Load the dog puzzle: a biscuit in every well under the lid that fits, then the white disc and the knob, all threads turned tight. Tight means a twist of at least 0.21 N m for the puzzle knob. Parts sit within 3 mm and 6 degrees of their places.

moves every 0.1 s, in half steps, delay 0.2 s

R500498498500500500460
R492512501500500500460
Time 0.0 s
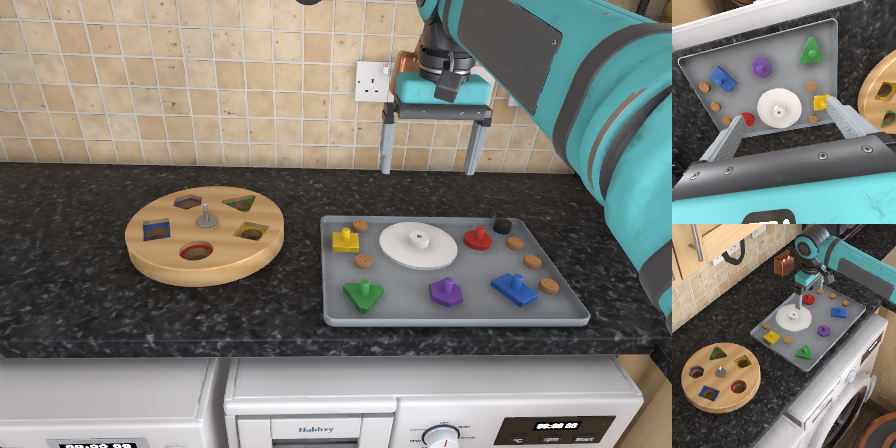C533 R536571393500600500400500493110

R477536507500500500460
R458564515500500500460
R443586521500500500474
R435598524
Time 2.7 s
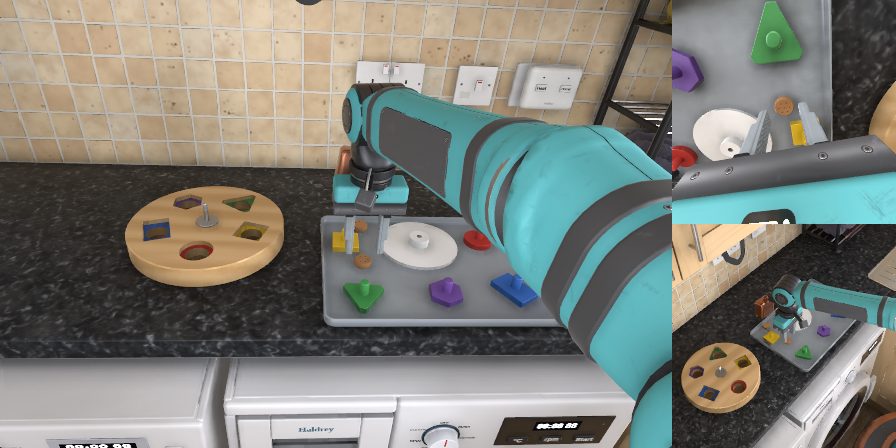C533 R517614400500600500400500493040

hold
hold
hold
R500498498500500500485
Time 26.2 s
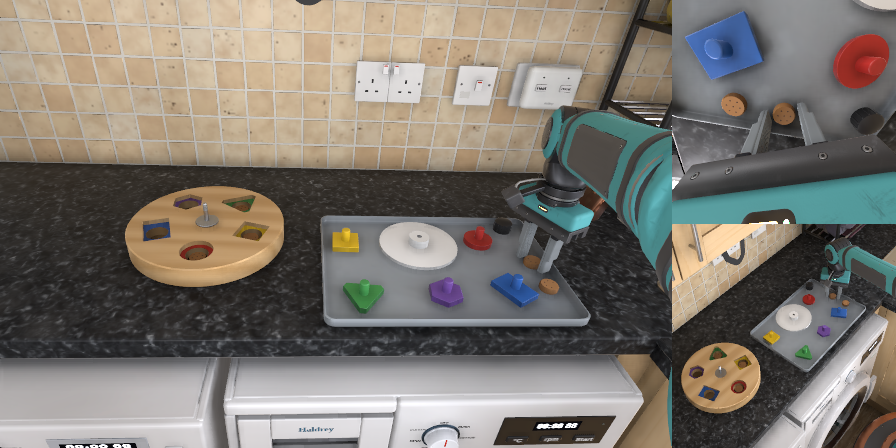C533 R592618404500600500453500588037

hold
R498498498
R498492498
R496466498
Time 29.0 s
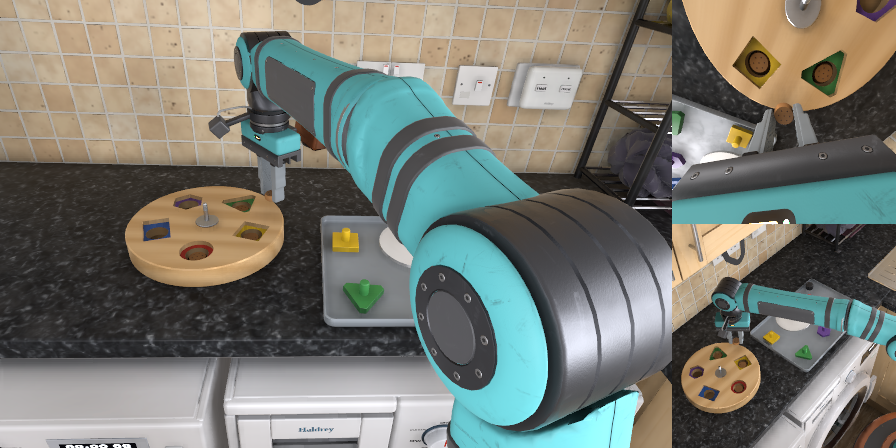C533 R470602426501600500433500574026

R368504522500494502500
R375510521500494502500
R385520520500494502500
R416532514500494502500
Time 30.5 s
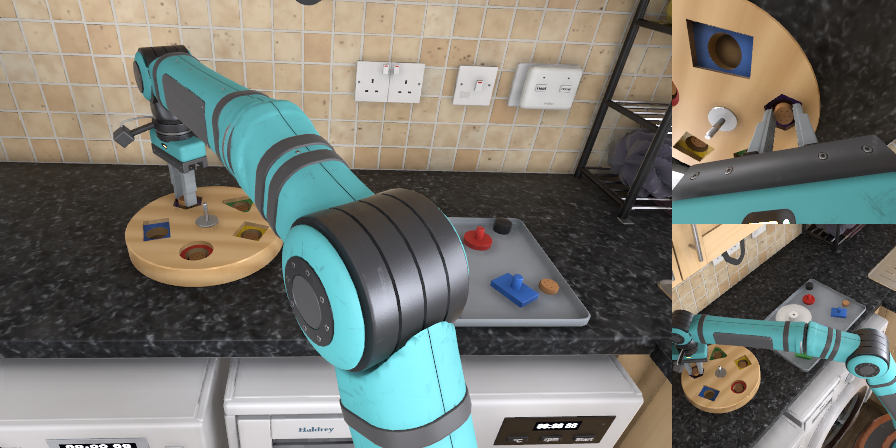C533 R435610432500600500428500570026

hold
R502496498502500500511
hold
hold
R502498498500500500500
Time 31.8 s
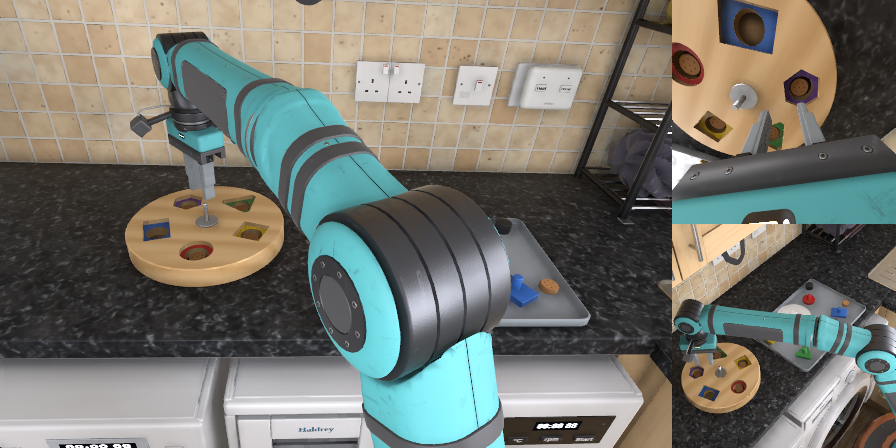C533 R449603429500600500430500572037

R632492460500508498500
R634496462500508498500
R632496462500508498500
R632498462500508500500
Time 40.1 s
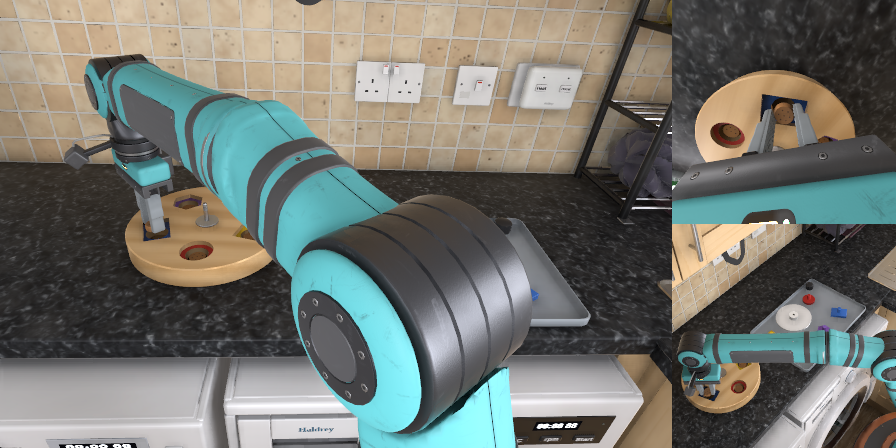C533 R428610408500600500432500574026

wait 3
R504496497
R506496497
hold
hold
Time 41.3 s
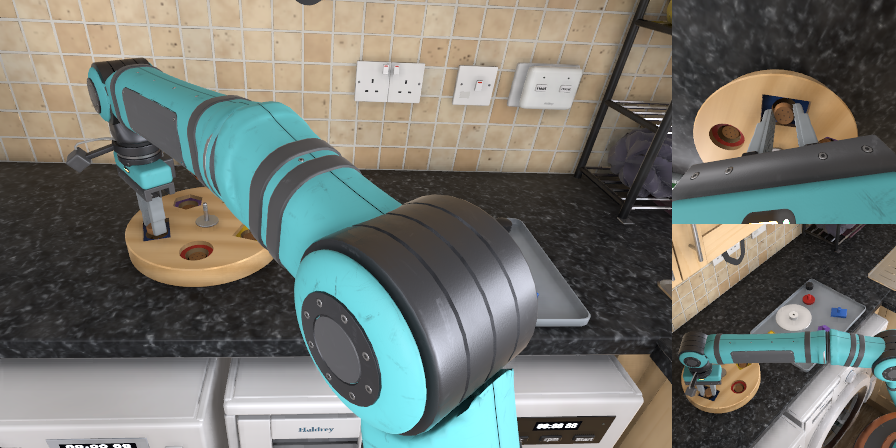C533 R428610408500600500432500573032

R504492499
R516476498
R533458494500498500500
R566456484500494500500
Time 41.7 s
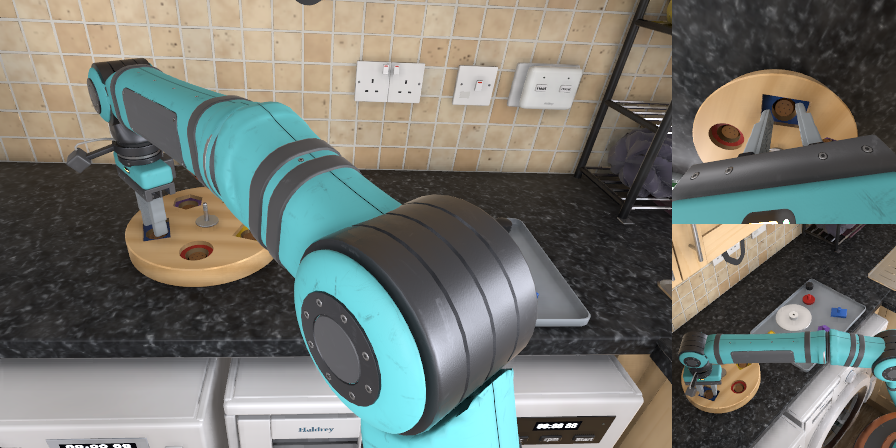C533 R429610408500600500432500573032

R596464474502490500500
R619478470500488500500
R624486473500488500500
R625494483500488500500
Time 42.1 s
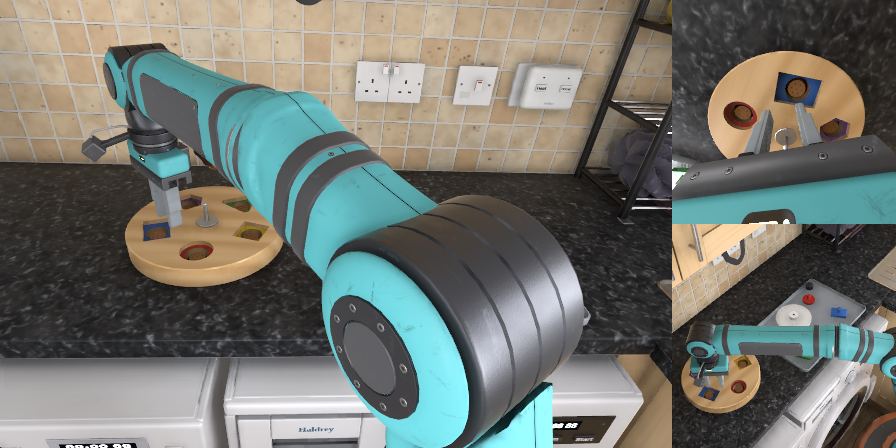C533 R441604406500600500429500570032

R626496493500488500500
R628496506500488500500
R627496516500486498500
R624498523500486498500
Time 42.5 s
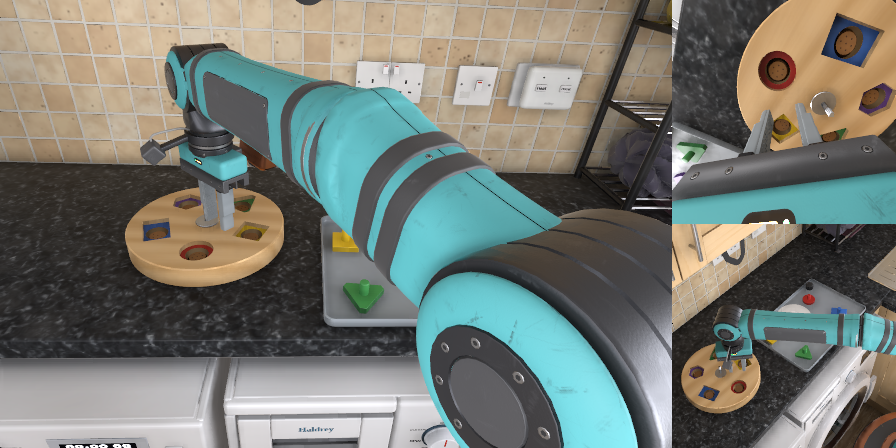C533 R463603403499600500424500565032

R624498527500486498500
R623498529502488500500
R623500531502488500500
R619504529500488500500
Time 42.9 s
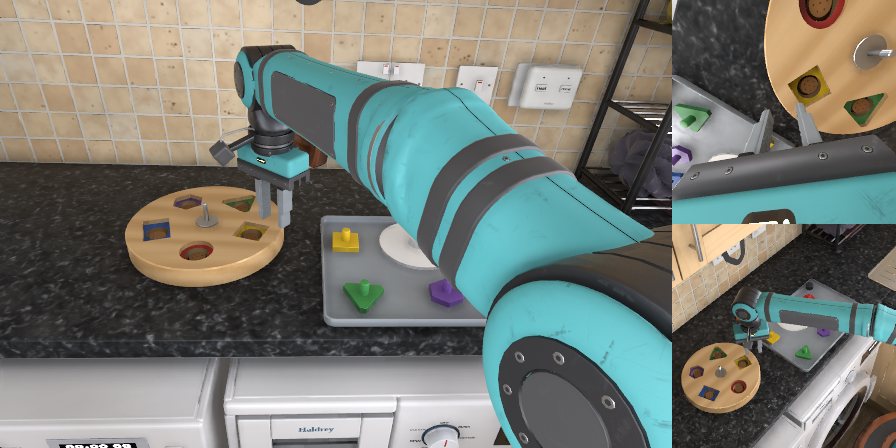C533 R485603408500600500419500558032

R610508526500490498500
R582516518500492498500
R555520509502494498500
R528516503
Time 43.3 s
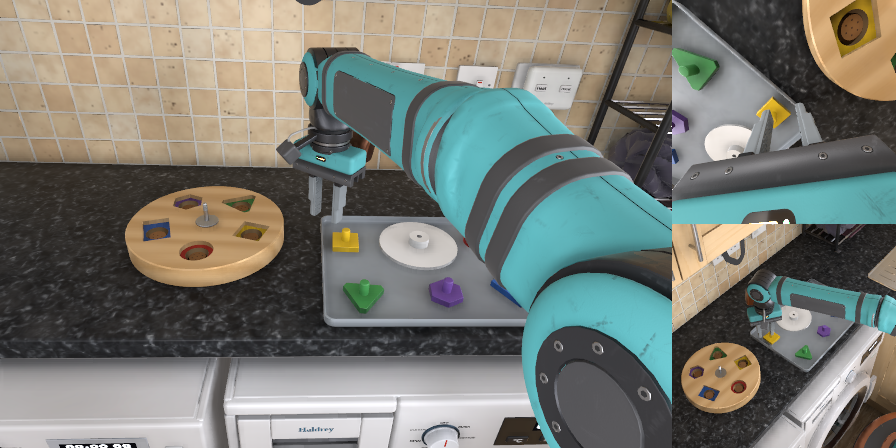C533 R505604413499600500415500552032

R512508499
hold
hold
hold
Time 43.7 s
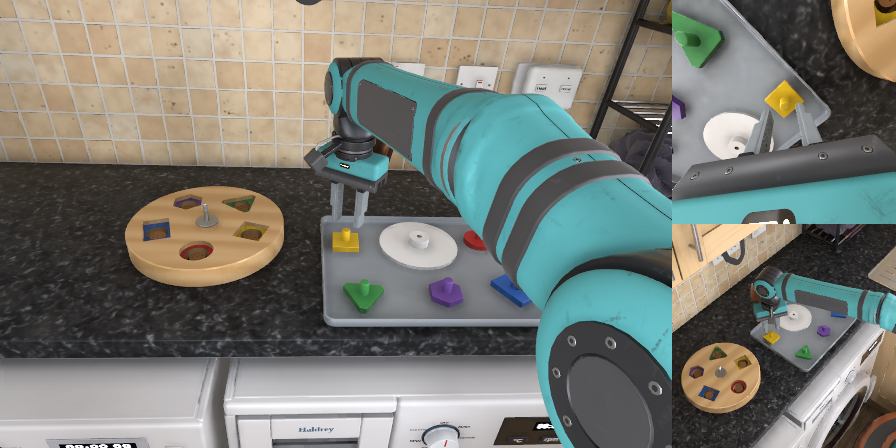C533 R511607414500600500414500551032

hold
hold
R498498498
hold
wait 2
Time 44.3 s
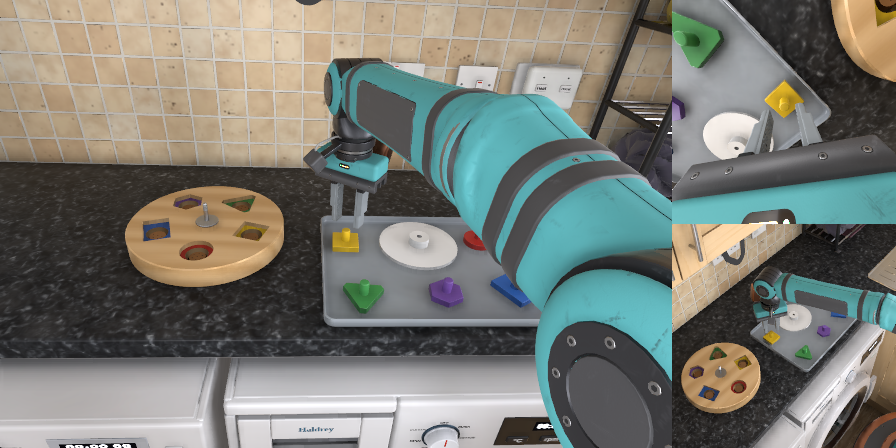C533 R510607414500600500414500551032

R500518498500498500500
R500536498
R500546498
R500540498
R500524498
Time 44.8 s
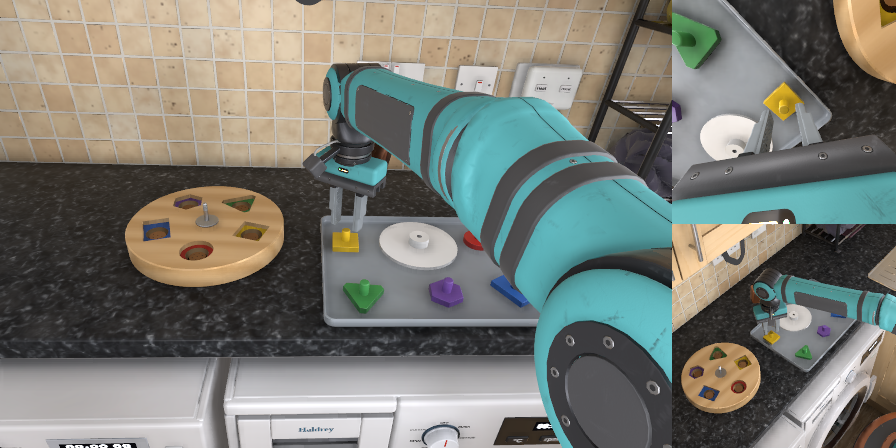C533 R510611414500600500413500550032

hold
hold
hold
R502498498500500500477
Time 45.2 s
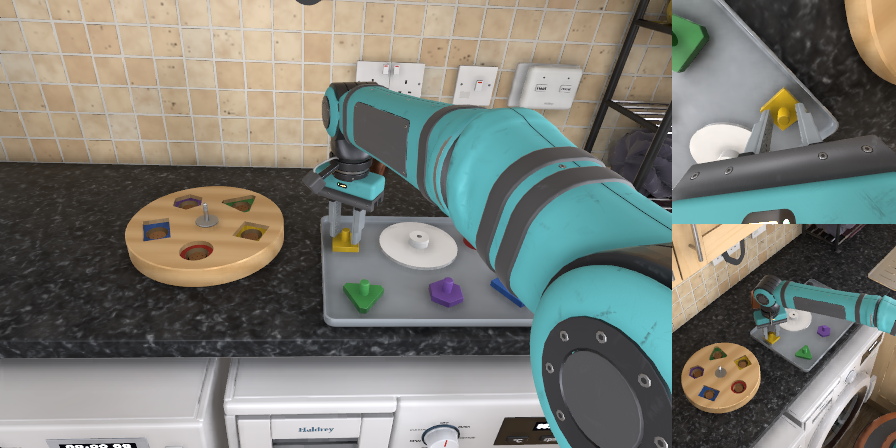C533 R510616414500600500413500550032

hold
hold
R500496498
R500492498
R500470498500500500494
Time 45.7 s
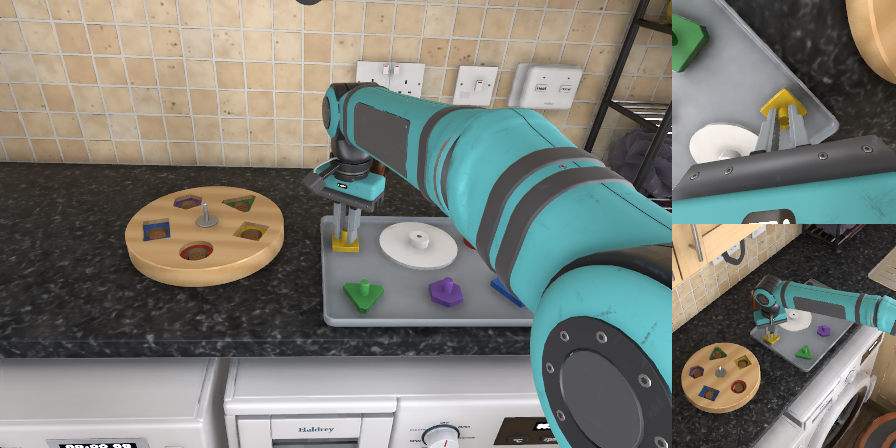C533 R510616414500600500413500550014

R496448498500502500500
R466436494500506500500
R433438492500512500500
R403456488500518500500
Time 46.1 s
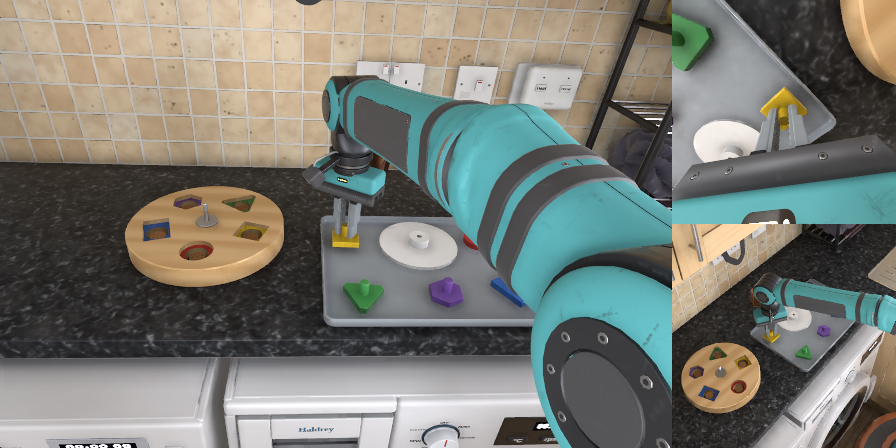C533 R510610414500600500414500550014

R389472488500520500500
R385484486500522502500
R383490486500522502500
R389492486500522502500
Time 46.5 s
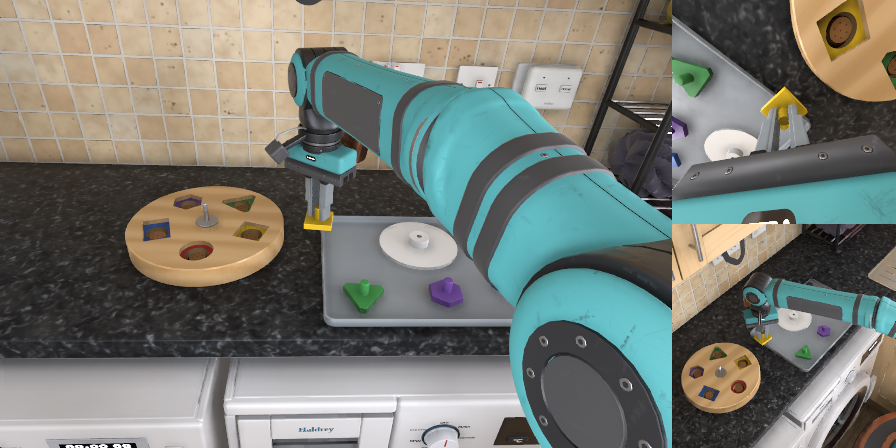C533 R493603412501600500420500559014

R399498488500520502500
R425508491500516502500
R452516494500510502500
R478512495
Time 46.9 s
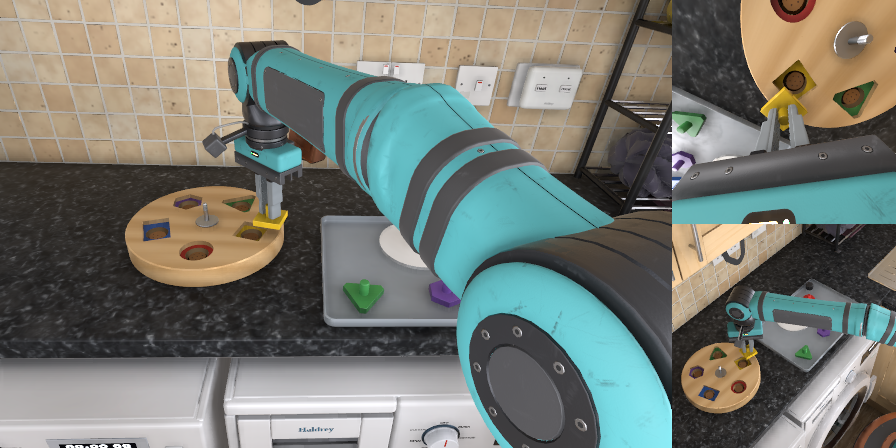C533 R473603410500600500428500570014

R494504497500502500500
hold
hold
hold
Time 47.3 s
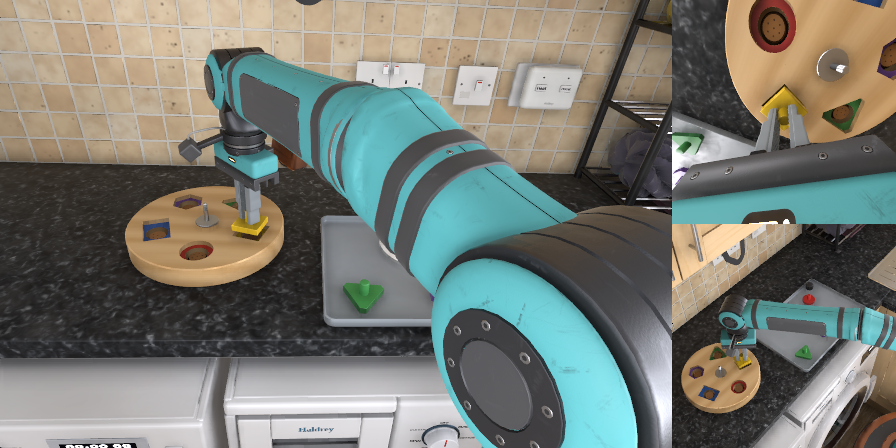C533 R468605410500600500430500572014

hold
hold
R504498499
hold
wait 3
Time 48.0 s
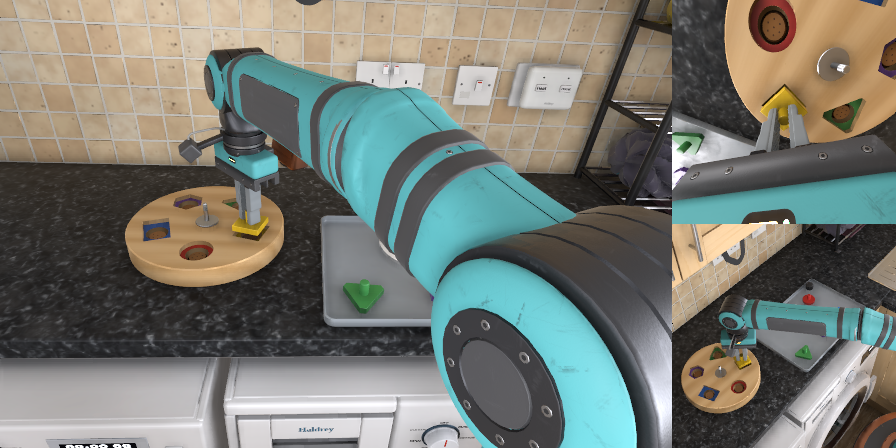C533 R469605410500600500430500572014

R502500498
R502504498
R502508498
R502510498
R502510498
R502510498
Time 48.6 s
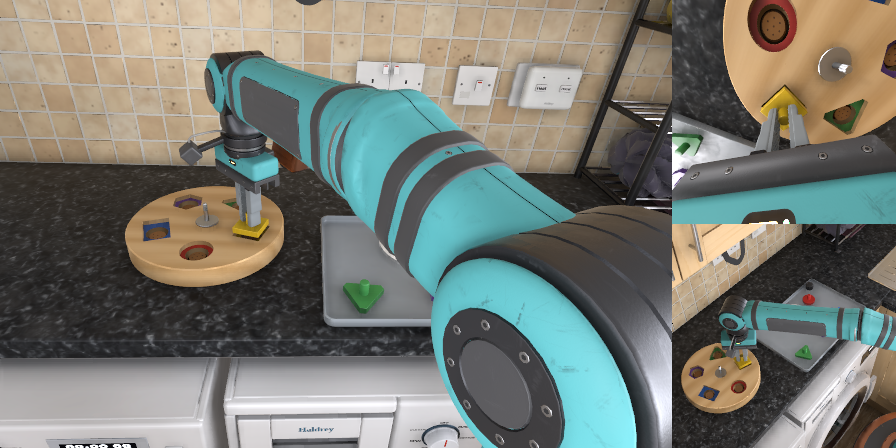C533 R469607410500600500430500572014

R502510498
R502508498
hold
hold
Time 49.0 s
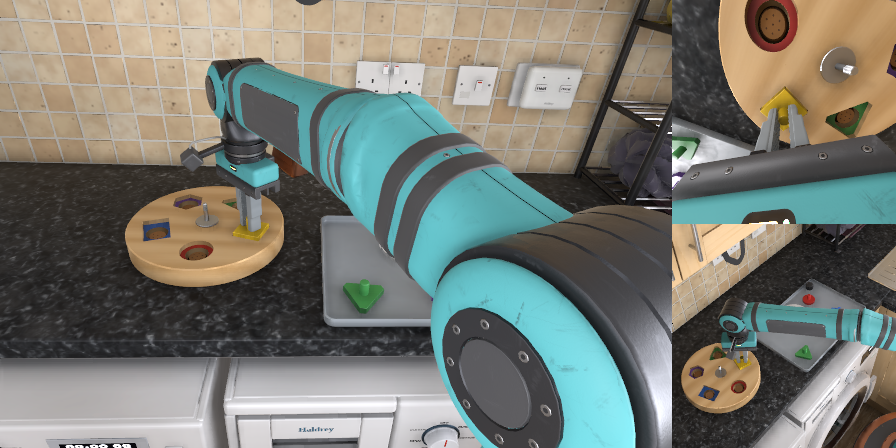C533 R469609410500600500430500572014

hold
R502498498500500500519
hold
hold
hold
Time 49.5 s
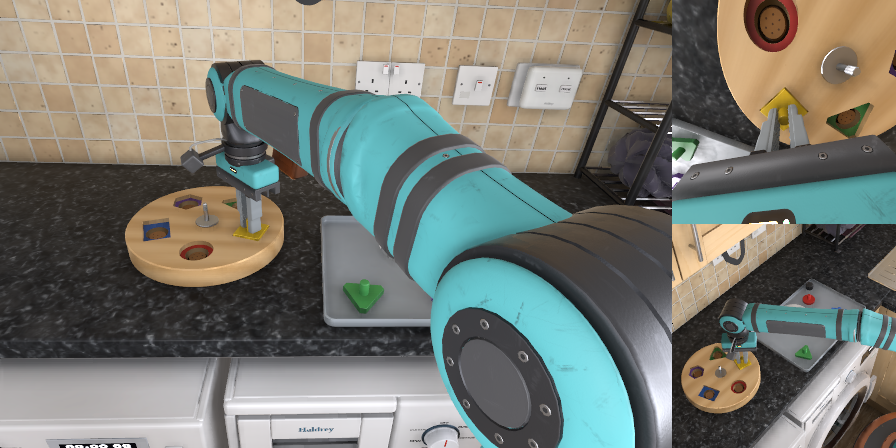C533 R469609410500600500430500572029

R502490498
R502466496
R511444491
R542444471
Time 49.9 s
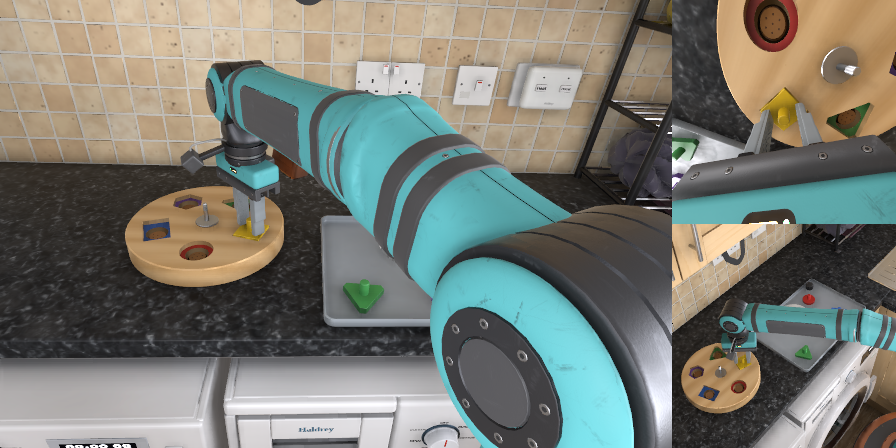C533 R469609410500600500430500572033

R577462451
R601482434
R605492430
R605498430
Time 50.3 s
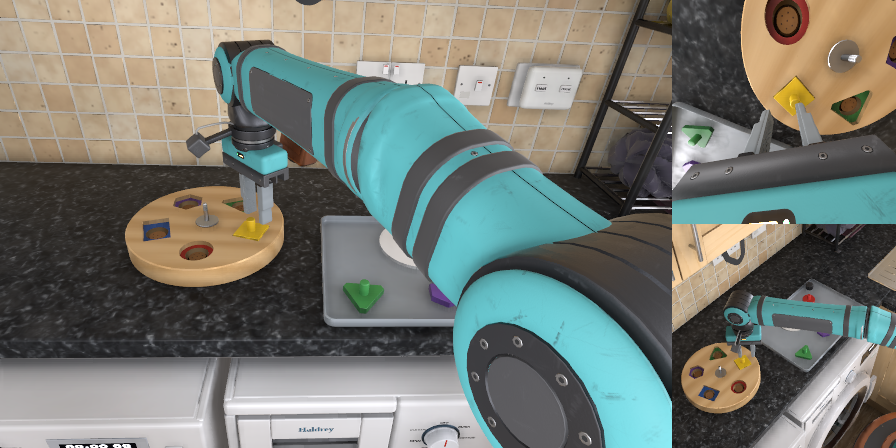C533 R477601405500600500430500572033

R605500430
R608502429
R605506430
R601512434
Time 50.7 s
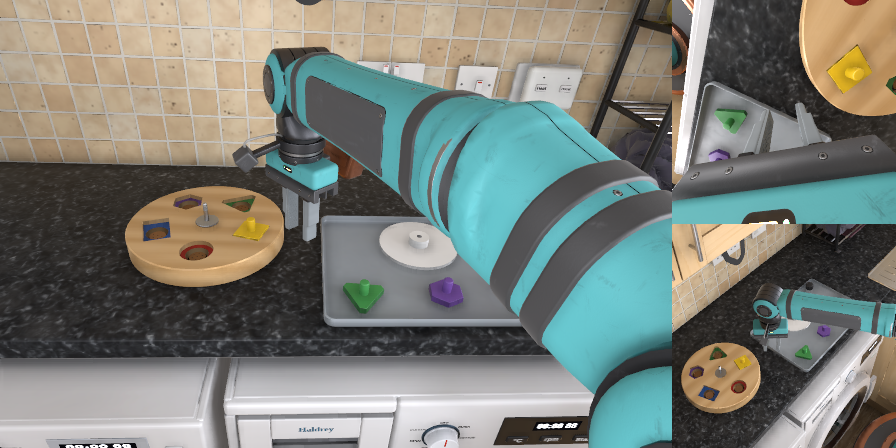C533 R496601392500600500430500572033

R590518441
R566526456
R542530473
R520522486
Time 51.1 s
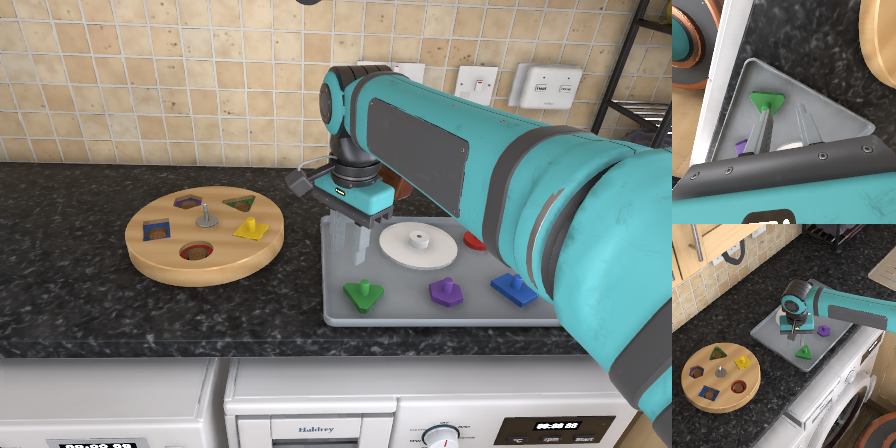C533 R513603381500600500430500572033

R507510495
hold
hold
hold
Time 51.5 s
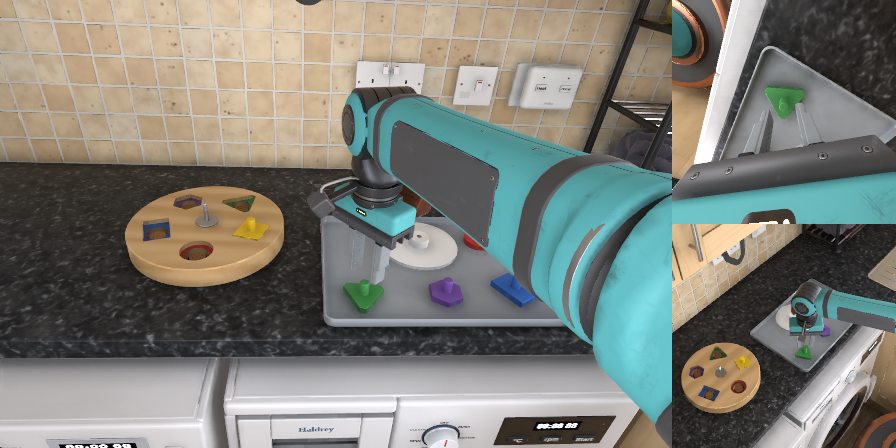C533 R517607379500600500430500572033

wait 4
R500518498
R500538498
R500546498
R500540498
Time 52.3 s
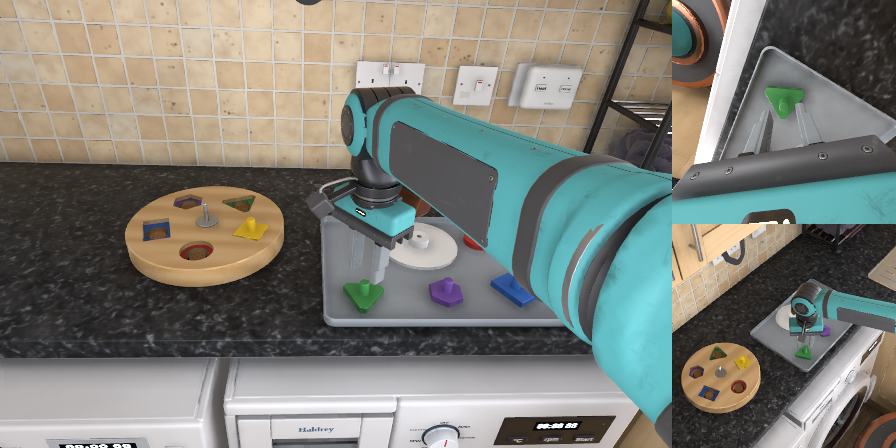C533 R517610379500600500430500572033

R500524498
hold
hold
hold
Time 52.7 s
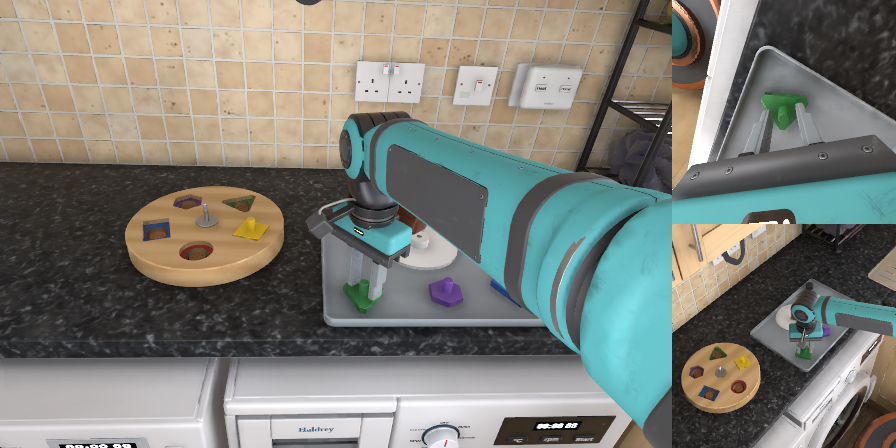C533 R517616379500600500430500572033

R500496498500500500477
hold
hold
R500498498500500500494
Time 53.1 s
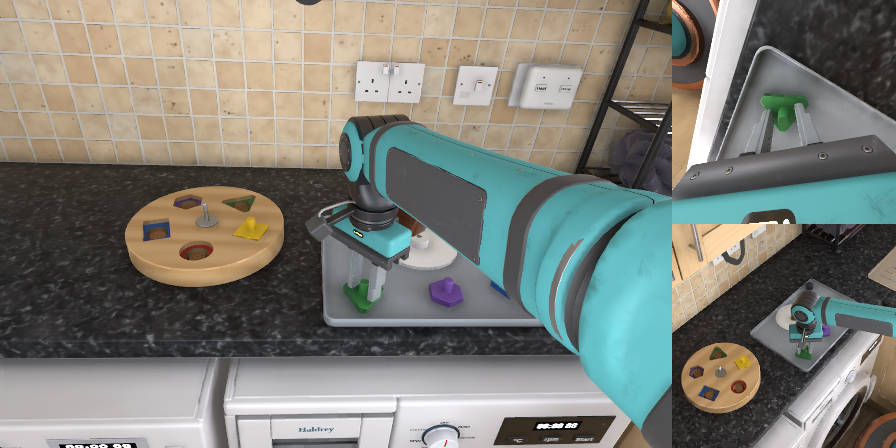C533 R517616379500600500430500572014

R500494498
R500470498
R496444503
R476432527502494500500
R452440559500486500500
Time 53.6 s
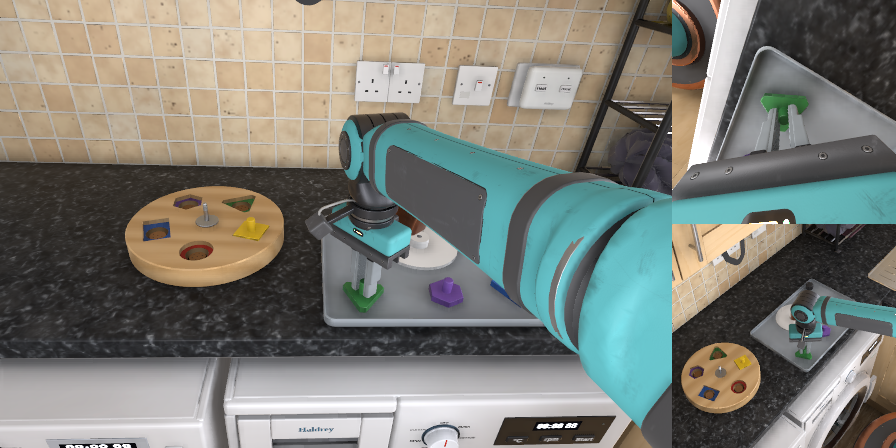C533 R516613379500600500430500572014

R433458582500480500500
R426472594500478500500
R422482593500478502500
R418486593500478502500
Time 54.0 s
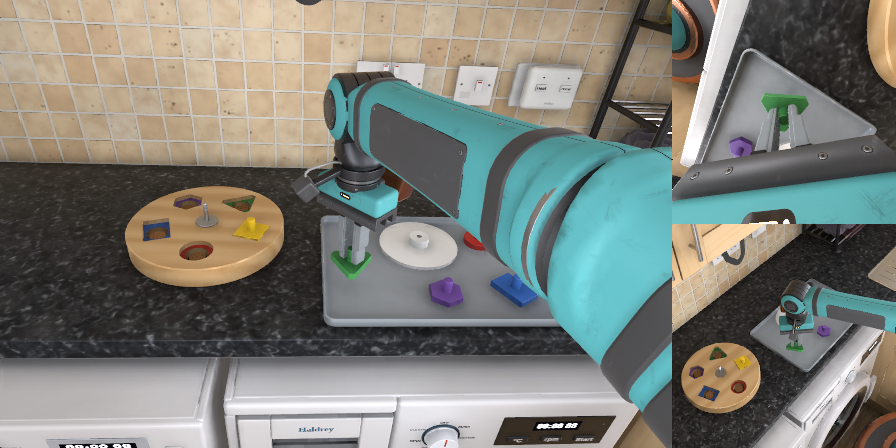C533 R508604390501600500425501566014

R414492590500476502500
R411494586502476500500
R409496582502476500500
R406496579502476502500
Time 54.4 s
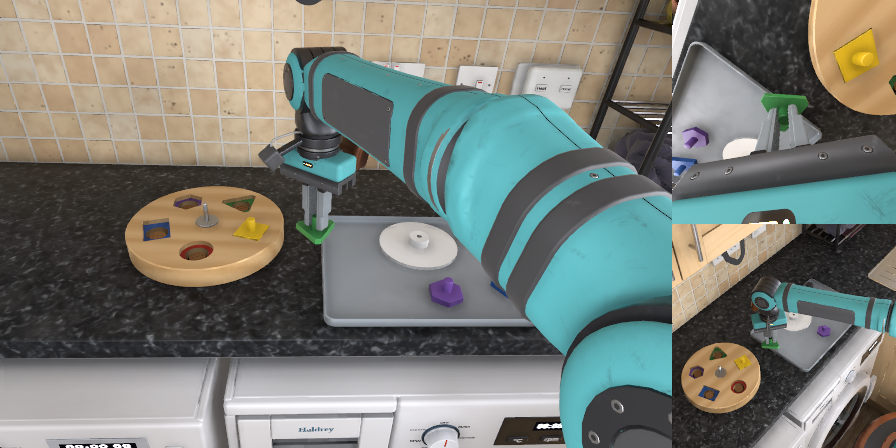C533 R491602409500600500415501552014

R404496577500476502500
R404498575500476502500
R407500571500478500500
R415504566502480500500
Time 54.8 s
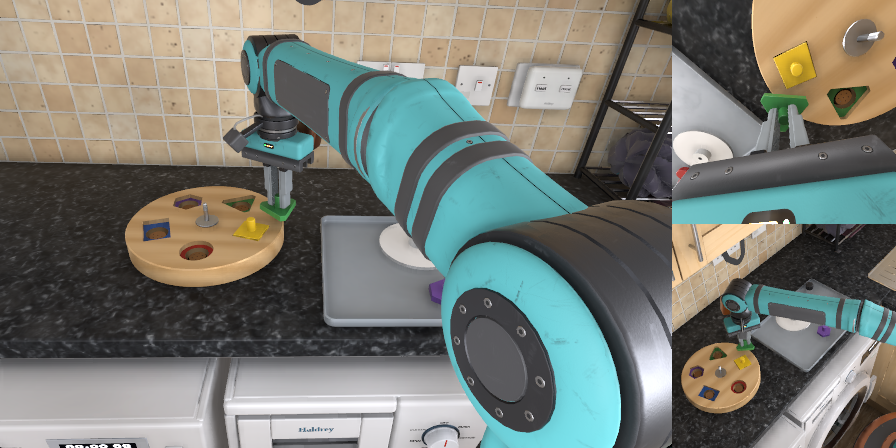C533 R474601423500600500408500539014

R437514551502484502500
R462520532500490502500
R484516512500494502500
hold
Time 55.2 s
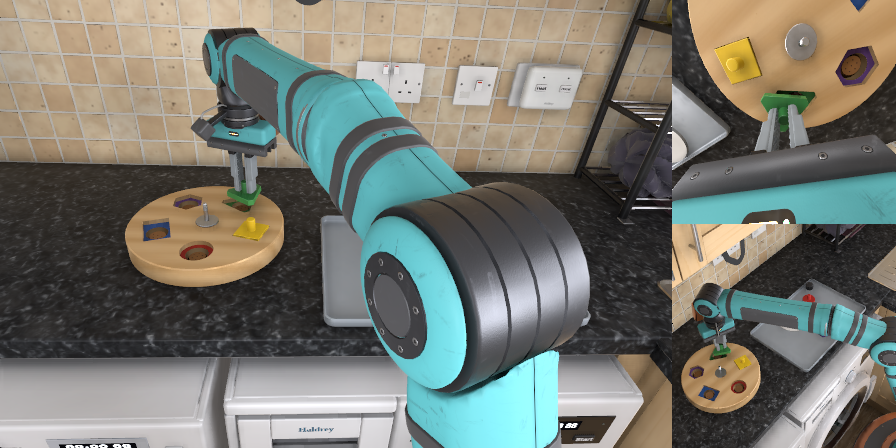C533 R461604433500600500404500529014

hold
R502496498
hold
R502498500
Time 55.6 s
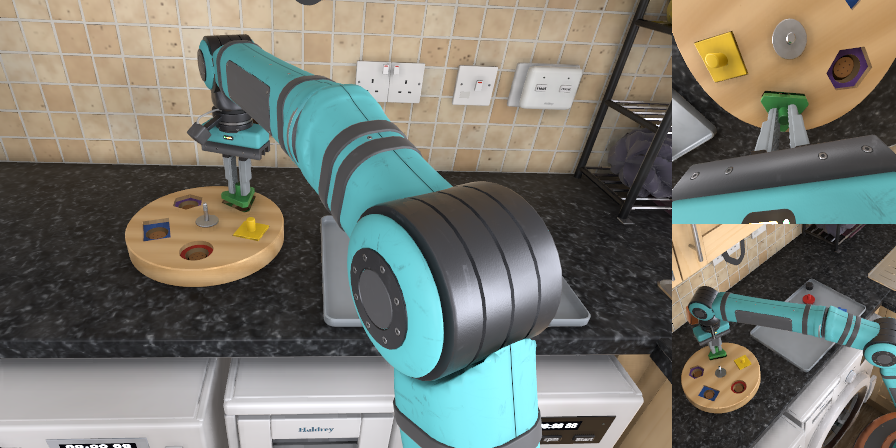C533 R460605433500600500404500528014

R502502498
R502504498
R502508498
R502508498
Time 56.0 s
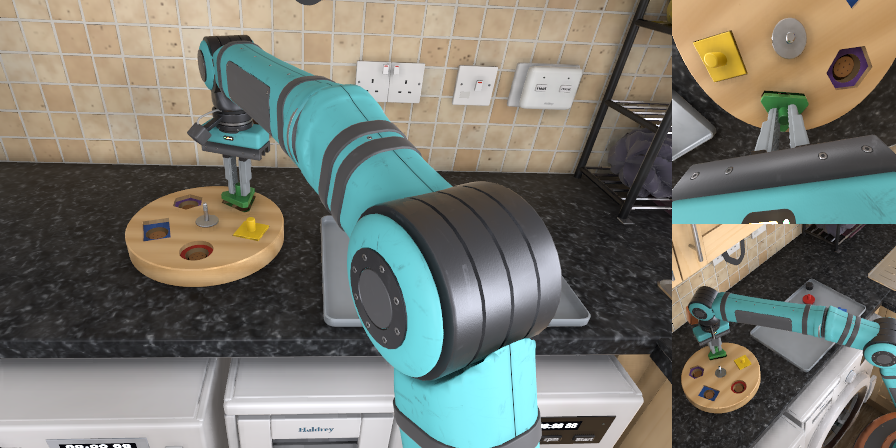C533 R460606433500600500404500528014

R502510498
R502510498
R502512498
R502508498
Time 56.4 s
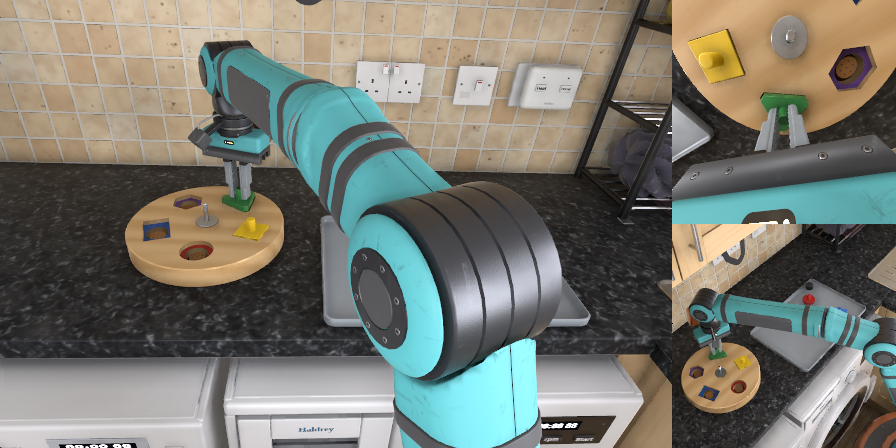C533 R460608434500600500404500528014

R502504498
hold
R502498498
hold
R502498498500500500519
hold
